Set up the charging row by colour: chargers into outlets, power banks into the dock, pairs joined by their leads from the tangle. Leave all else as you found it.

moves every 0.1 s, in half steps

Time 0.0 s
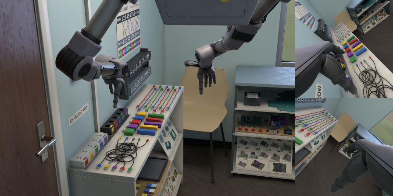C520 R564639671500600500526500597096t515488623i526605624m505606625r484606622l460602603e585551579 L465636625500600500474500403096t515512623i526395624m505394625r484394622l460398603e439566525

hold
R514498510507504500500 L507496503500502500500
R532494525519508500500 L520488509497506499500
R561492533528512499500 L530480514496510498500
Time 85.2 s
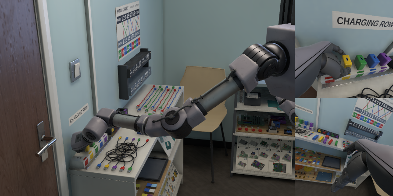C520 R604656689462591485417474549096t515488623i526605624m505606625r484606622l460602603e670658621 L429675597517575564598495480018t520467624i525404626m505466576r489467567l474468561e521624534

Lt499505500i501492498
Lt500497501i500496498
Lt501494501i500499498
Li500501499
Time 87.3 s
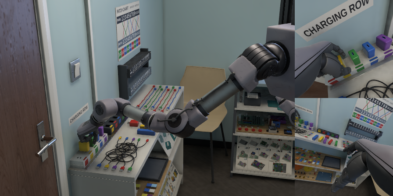C520 R604656689462591485417474549096t515488623i526605624m505606625r484606622l460602603e670658621 L433676602506598520596500473015t521465625i525405625m505466576r489467567l474468561e525631547

L503516498i500499500
L503518501
L503522501
L506528499m500499501
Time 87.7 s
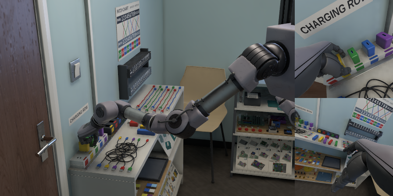C520 R603656689462591485417474549096t515488623i526605624m505606625r484606622l460602603e670658621 L432678603505598520596501473015t521465625i525404625m505467574r489467567l474468561e526632547

L511534498m500497503
L515538498m500496505
L515536498m500495507
Lm500495508
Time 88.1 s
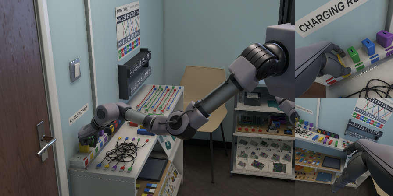C520 R603656689462591485417473549096t515488623i526605624m505606625r484606622l460602603e670658621 L432679603502598520596503473016t521465625i525404625m505465574r489467567l474468561e527633547

Lm500495509
L513526499m500496510
L509516499m500497511
L504508500m500498511
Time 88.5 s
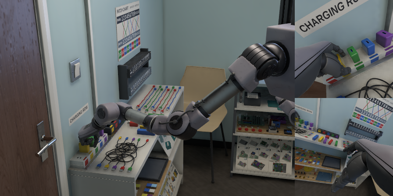C520 R603656689462591485417474549096t515488623i526605624m505606625r484606622l460602603e670658621 L433679602503598519596502473016t521465625i525404625m505465577r489467567l474468561e527633547

L502502499m500499509
L500504500m500499506
Lm500499500
Lm500499495
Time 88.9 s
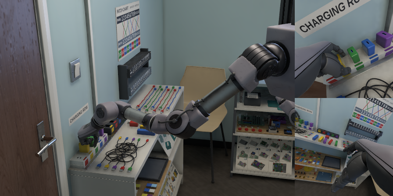C520 R604656689462591485417474549096t515488623i526605624m505606625r484606622l460602603e670658621 L433678602505598520596500473016t521465625i525404625m505466579r489467567l474468561e526632547

Lm500498492
L504500500m500499491
L515476493502498499500m500500493
L529450489501500502500m500502497
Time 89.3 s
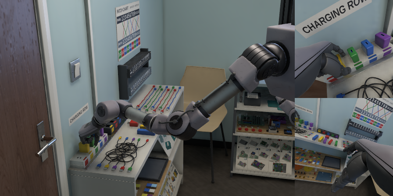C520 R604656689462591485417474549096t515488623i526605624m505606625r484606622l460602603e670658621 L435675602505598520597500474016t521465625i525404625m505465570r489467567l474468561e526632545

L553444502498508504500m500501504
L577450525494518506500m500501506
L584458551490526511500m500500505
L576462565488532515500
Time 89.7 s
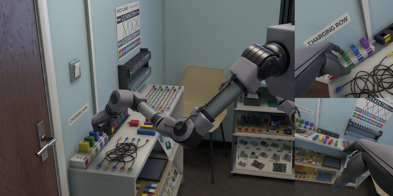C520 R604656688462591485417474549096t515488623i526605624m505606625r484606622l460602603e670658621 L450665608501599514592505461015t521465625i525404625m505466575r489467567l474468561e530635536

L568462571489534516500
L561460568489534516500
L559456564488534519500
L559452564489532521500
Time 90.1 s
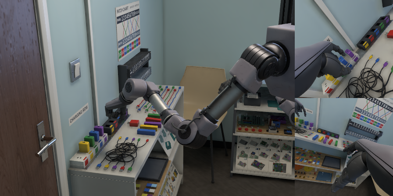C520 R604656689462591485417474549096t515488623i526605624m505606625r484606622l460602603e670658621 L462656622489599507578513439016t521465625i525404625m505466575r489467567l474468561e535641545

L554452560491532522500
L550456556489530524500
L544464555489530524500
L540474555491530522500
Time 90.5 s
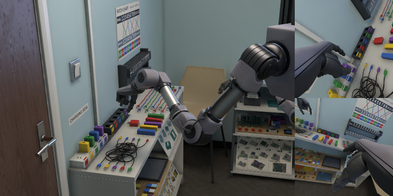C520 R604656689462591485417474549096t515488623i526605624m505606625r484606622l460602603e670658621 L472647634473596503560519422016t521465625i525404625m505466575r489467567l474468561e543645558

L532486555489530524500
L526498557489530524500
L521514560489530524500
L518526562489530524500
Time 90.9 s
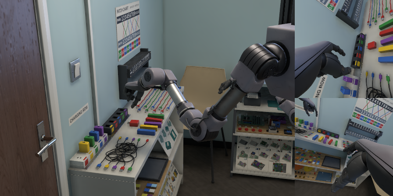C520 R604656689462591485417474549096t515488623i526605624m505606625r484606622l460602603e670658621 L476648646458591503538521410016t521465625i525404625m505466575r489467567l474468561e551647569

L517540565489530524500
L518550567488530522500
L518560567488530522500
L521566567489532524500
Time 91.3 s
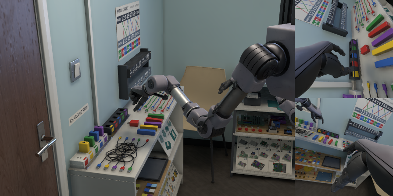C520 R604656689462591485417474549096t515488623i526605624m505606625r484606622l460602603e670658621 L480659660444583506514516402016t521465625i525404625m505466575r489467567l474468561e559648578

L525568567490532525500
L530568566491530522500
L532570565491530522500
L530570564493528523500
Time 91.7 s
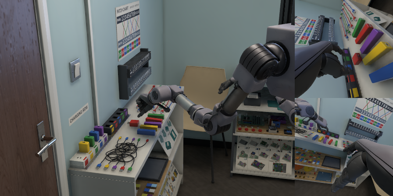C520 R604656689462591485417474549096t515488623i526605624m505606625r484606622l460602603e670658621 L485673675433573513489508401016t521465625i525404625m505466575r489467567l474468561e566647585

L515562550495520518500
L497552533497514511500
L491530515
L493512504
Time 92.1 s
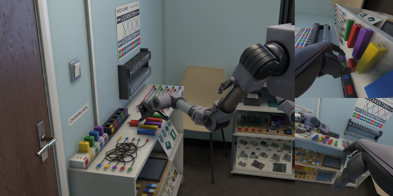C520 R603656689462591485417474549096t515488623i526605624m505606625r484606622l460602603e670658621 L485681681429568518481506402016t521465625i525404625m505466575r489467567l474468561e566645589

L500502500500500500500
hold
hold
L495510503500498500500
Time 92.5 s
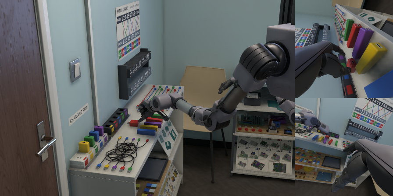C520 R604656689462591485417474549096t515488623i526605624m505606625r484606622l460602603e670658621 L485682681429568518481506402016t521465625i525404625m505466575r489467567l474468561e566645589

L491522508500496500500
L484528508500496500500
L478524507
L479520504
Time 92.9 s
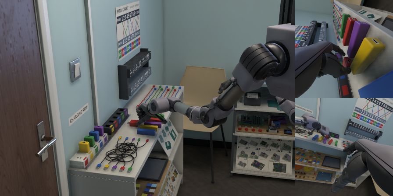C520 R604656689462591485417474549096t515488623i526605624m505606625r484606622l460602603e670658621 L482687682429568516483505402016t521465625i525404625m505466575r489467567l474468561e563642592

L483514503
hold
hold
L500500500
hold
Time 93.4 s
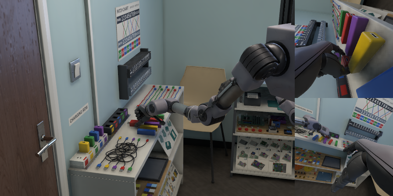C520 R604656689462591485417474549096t515488623i526605624m505606625r484606622l460602603e670658621 L480689683429568516483505402016t521465625i525404625m505466575r489467567l474468561e561640593

Lt501489497i499507500
Lt501487496i498517500
Lt501489497i498517500
Lt501483494i498525499
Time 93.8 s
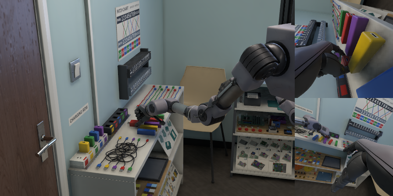C520 R604656689462591485417474549096t515488623i526605624m505606625r484606622l460602603e670658621 L480689683429568516483505402009t521461624i525409625m505466575r489467567l474468561e561640593

Lt502480492i498525498
Li498525498
Li498525498
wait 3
L498478497500498500500
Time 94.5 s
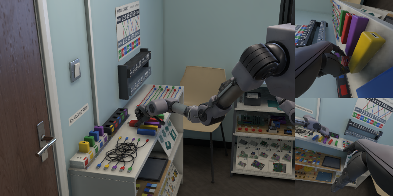C520 R604656689462591485417474549096t515488623i526605624m505606625r484606622l460602603e670658621 L480689683429568516483505402009t520462625i524412626m505466575r489467567l474468561e561640593

L495460489502496496500
L489460467505490490500
L484470444509482480500
L485476424511478476500
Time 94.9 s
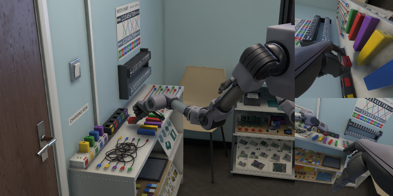C520 R604656689462591485417474549096t515488623i526605624m505606625r484606622l460602603e670658621 L479682678431571515488509401009t520462625i524412626m505466575r489467567l474468561e561644587

L489478419512476474500
L496480418513476473500
L498480418513476473500
L502484416513478473500
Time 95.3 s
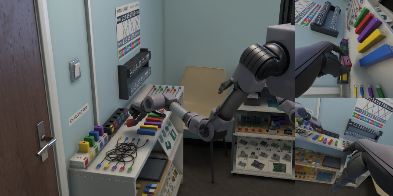C520 R604656689462591485417474549096t515488623i526605624m505606625r484606622l460602603e670658621 L478677659446583511511520403009t520462625i524412626m505466575r489467567l474468561e560650573

L501486415513478473500
L498488411513476473500
L494492412513476473500
L487496409515476472500
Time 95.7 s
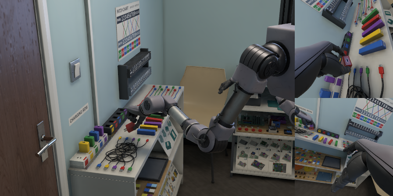C520 R604656689462591485417474549096t515488623i526605624m505606625r484606622l460602603e670658621 L478675640462592512531525408009t520462625i524412626m505466575r489467567l474468561e556653554

L482498407516478473500
L475498412516478473500
L470498415516478473500
L462496417515478474500
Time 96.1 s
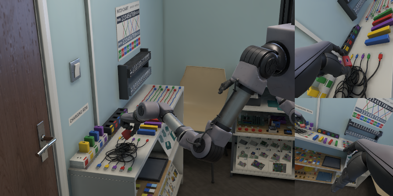C520 R604656688462591485417474549096t515488623i526605624m505606625r484606622l460602603e670658621 L475675624476595518548528417009t520462625i524412626m505466575r489467567l474468561e547647530

L456494419513478473500
L453490425515476472500
L454488434513476473500
L451488441513476473500
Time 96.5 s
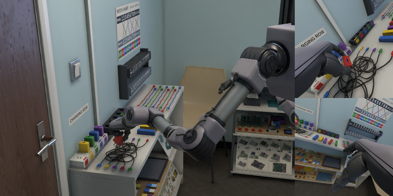C520 R604656689462591485417474549096t515488623i526605624m505606625r484606622l460602603e670658621 L467673608491596525567525430009t520462625i524412626m505466575r489467567l474468561e536632512

L448486448512478474500
L445488450512476474500
L441488452512476474500
L440490453512474474500
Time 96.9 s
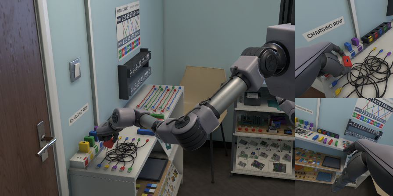C520 R604656689462591485417474549096t515488623i526605624m505606625r484606622l460602603e670658621 L454670595507593535583514446009t520462625i524412626m505466575r489467567l474468561e528619506

L437490457513474475500
L437492459516476476500
L439494460516476476500
L438492461518476477500
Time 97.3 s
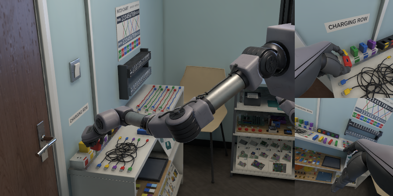C520 R604656689462591485417474549096t515488623i526605624m505606625r484606622l460602603e670658621 L442668587516586548593502464009t520462625i524412626m505466575r489467567l474468561e523614508

L440492465521478480500
L439494470522480482500
L442500480519484486500
L454512498514490491500
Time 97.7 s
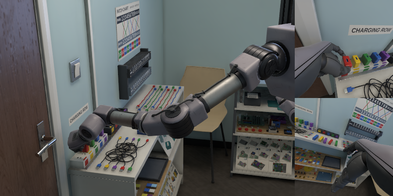C520 R604656688462591485417474549096t515488623i526605624m505606625r484606622l460602603e670658621 L429667581520576563597494477009t520462625i524412626m505466575r489467567l474468561e520615518

L471524514507498496500
L489520516
hold
L499502498
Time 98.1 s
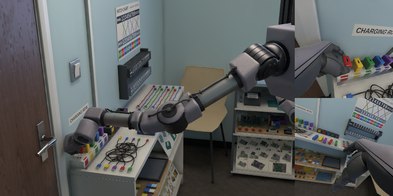C520 R604656689462591485417474549096t515488623i526605624m505606625r484606622l460602603e670658621 L426670584521573565597493477009t520462625i524412626m505466575r489467567l474468561e517617528

hold
hold
L498504501
L497508499
